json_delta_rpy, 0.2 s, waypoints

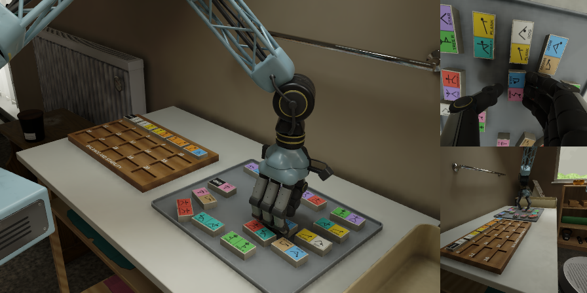R 619 -301 800, -3 0 -100, -98 18 3, 40, tips 0 -33 176, 30 31 178, 0 31 178, -30 31 178. Camera -145 -607 1365, 76 47 -44, 53 -85 1

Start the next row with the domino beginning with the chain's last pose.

{"arm": {"position": {"x": -0.7, "y": -0.6, "z": -1.1}, "grip": 0.27, "thumb": {"thumb_x": 0.0, "thumb_y": 0.5, "thumb_z": -0.1}, "index": {"index_x": 0.0, "index_y": 0.1, "index_z": -0.1}, "middle": {"middle_x": 0.0, "middle_y": 0.1, "middle_z": -0.1}, "ring": {"ring_x": 0.0, "ring_y": 0.0, "ring_z": -0.1}}}
